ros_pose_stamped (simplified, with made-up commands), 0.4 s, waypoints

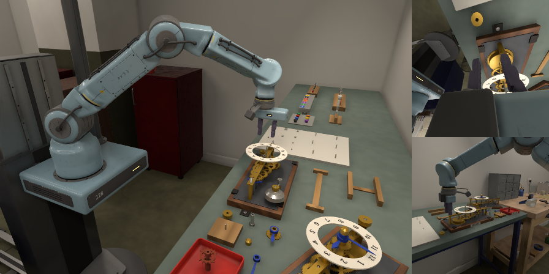R 601 309 107, 0 0 -100, 100 -1 0, 33. Base. Camera 781 -530 461, -39 83 -41, 91 42 0
pose: {position: {x: 0.6007, y: 0.3094, z: 0.1071}, orientation: {x: 0.711, y: 0.703, z: 0.000, w: 0.003}}
gripper: {position: 0.0328}
base: {forward: 0.0000, left: 0.0000, turn_left: 0.000}

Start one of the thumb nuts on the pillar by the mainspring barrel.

pose: {position: {x: 0.5885, y: 0.3514, z: 0.0311}, orientation: {x: 0.712, y: 0.703, z: 0.000, w: 0.002}}
base: {forward: 0.0000, left: 0.0001, turn_left: 0.000}
